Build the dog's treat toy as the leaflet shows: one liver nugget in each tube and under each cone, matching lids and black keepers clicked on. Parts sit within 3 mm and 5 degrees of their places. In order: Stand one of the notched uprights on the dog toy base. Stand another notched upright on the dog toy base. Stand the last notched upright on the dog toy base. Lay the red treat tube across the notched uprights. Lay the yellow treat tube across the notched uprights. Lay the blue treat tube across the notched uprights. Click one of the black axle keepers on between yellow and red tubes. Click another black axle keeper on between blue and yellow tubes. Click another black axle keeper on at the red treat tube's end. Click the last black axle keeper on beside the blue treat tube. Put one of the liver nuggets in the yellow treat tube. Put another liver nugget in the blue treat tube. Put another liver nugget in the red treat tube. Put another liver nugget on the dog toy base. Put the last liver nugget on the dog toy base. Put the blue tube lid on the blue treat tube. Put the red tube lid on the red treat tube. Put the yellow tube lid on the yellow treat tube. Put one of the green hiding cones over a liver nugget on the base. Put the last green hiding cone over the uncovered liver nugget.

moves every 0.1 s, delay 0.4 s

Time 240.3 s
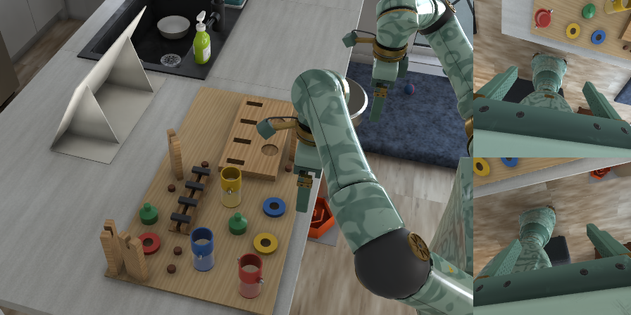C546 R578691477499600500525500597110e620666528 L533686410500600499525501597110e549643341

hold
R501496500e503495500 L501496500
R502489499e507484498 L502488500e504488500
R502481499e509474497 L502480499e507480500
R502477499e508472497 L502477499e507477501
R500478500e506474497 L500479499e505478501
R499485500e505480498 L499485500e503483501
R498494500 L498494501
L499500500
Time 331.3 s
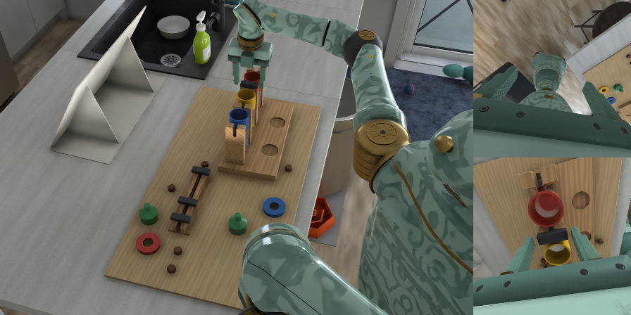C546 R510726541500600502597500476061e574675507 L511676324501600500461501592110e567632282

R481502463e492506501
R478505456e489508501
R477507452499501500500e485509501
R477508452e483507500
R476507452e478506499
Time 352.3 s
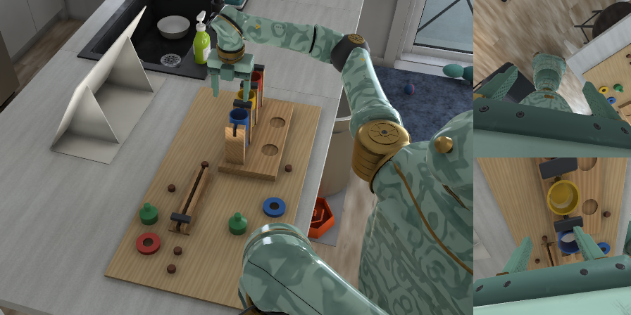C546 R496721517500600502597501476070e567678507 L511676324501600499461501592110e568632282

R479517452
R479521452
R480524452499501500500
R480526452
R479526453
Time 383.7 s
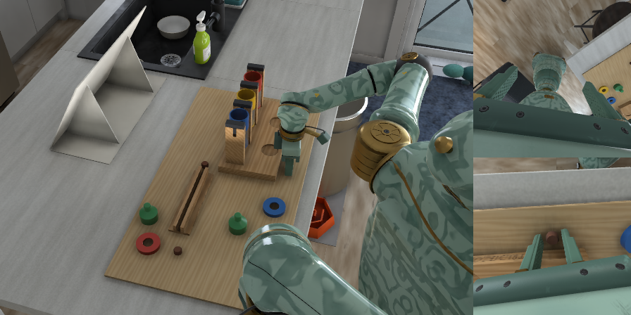C546 R537766497500600500490500400028e604686499 L511676324501600500461501592110e567633282

R500500500
R500500500500500500497
hold
R500499500500500500497
hold
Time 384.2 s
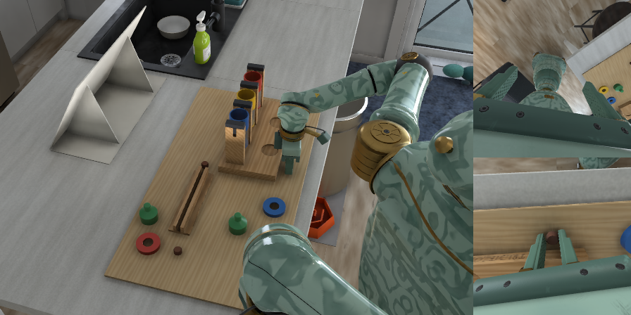C546 R537766497500600500490500400022e604685499 L511676324501600500461501592110e567633282

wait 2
R501490500e502490500
R501479500e501479500
R498470505500498500500e501475500
R495465511500495500500
R491462521500491500500
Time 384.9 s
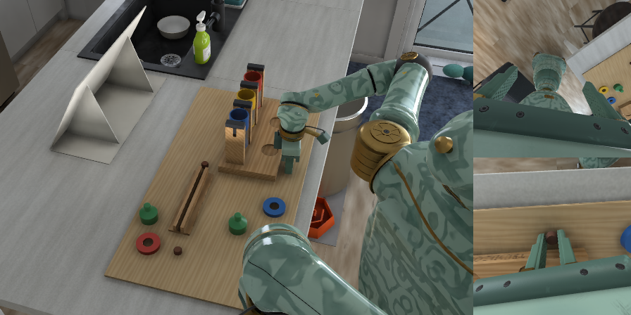C546 R537766497500600500490500400019e604685499 L511676324501600500461501592110e567633282

R487460529500489500500
R485459533500487500500e487479503
R485459534500487500500e485481503
R485459534500487500500e483481503
R485460534500487500500e480481503
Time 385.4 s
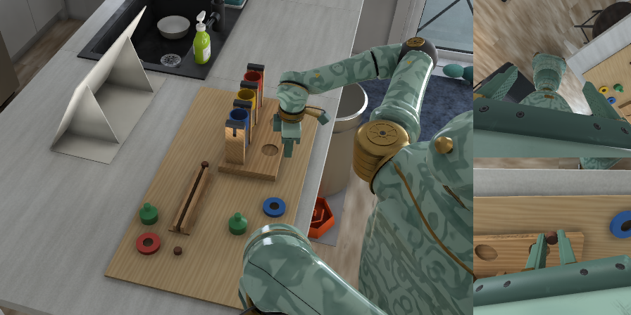C546 R535750501500600500497500400019e604674499 L511676324501600500461501592110e567633282

R485463533500487500500e479482503
R485469533500487500500e477484503
R483478539500485500500e470489505
R480485545501483500500e464495506
R479490547501482500500e460499506
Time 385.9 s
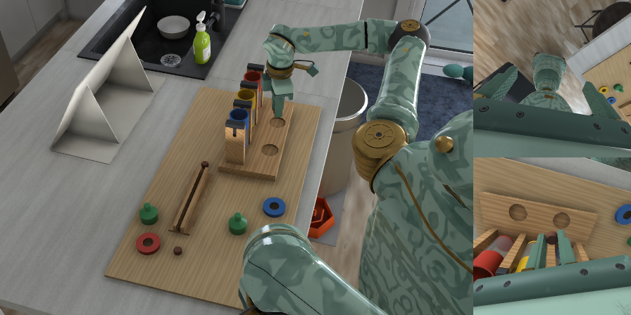C546 R527729519500600501520500402019e596663500 L511676324501600500461501592110e567633281

R480494544501483500500e460502505
R485500534501487500500e468505504
R491505523501491500500
R495510513501495500500
R497513507
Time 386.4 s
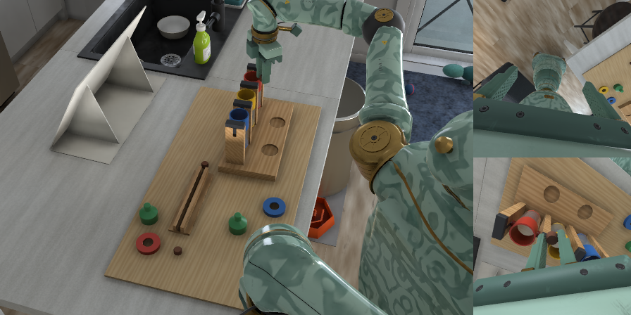C546 R518718540501600501546500411019e580658503 L511676324501600500461501592110e567633281

R499509504501499501500
hold
hold
hold
R499504499
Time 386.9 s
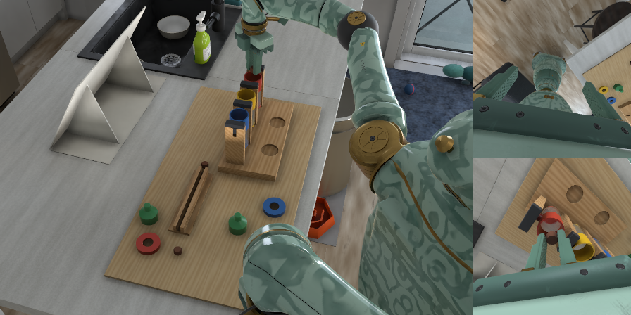C546 R513721551501600501559500419019e568661505 L511676324501600500461501592110e567633281

R499507499501500499500
R499508499
R500505499
hold
R501500500
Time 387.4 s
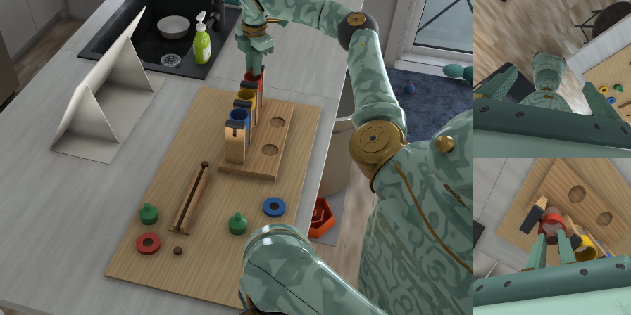C546 R513722551500600502559501419019e569662505 L511676324501600500461501592110e567632281

hold
hold
R500500500500500500507
hold
hold
hold
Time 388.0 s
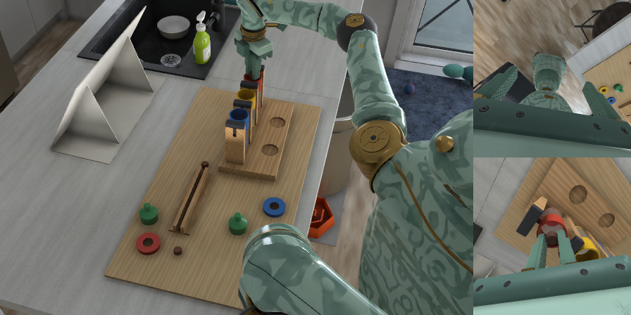C546 R513725551501600502559501419019e568663505 L511676324501600500461501592110e567632281

hold
hold
hold
hold
R499491497
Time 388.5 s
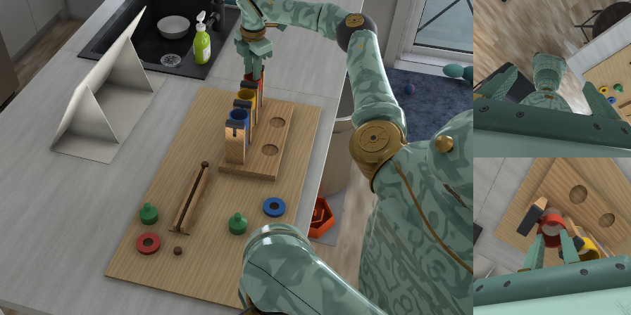C546 R513725551501600502559501419026e568663505 L511676324501600500461501592110e567632281

R498484492500501501500
R494483482
R491487472499500501508
R485493460498500501500e508498499
R481499451498500502500e508503500
